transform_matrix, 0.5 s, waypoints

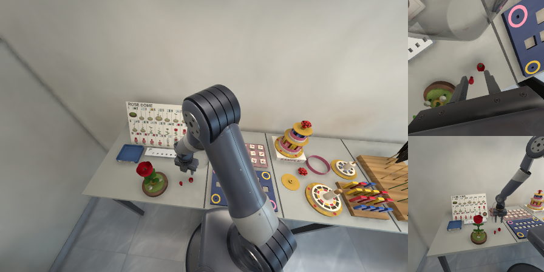R 352 281 108, 0 0 -100, -23 -97 0, 39. Base. Head 6 50. Camera 17 162 824, 63 6 -77, 10 -100 0
matrix: 0.973 -0.231 0.001 0.352 -0.231 -0.973 0.005 0.281 -0.001 -0.005 -1.000 0.108; gripper: 0.039
base: 0.000 0.000 0.000
head: 0.099 0.878

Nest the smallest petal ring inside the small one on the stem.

matrix: 0.963 -0.269 0.006 0.356 -0.269 -0.963 0.003 0.266 0.005 -0.004 -1.000 0.062
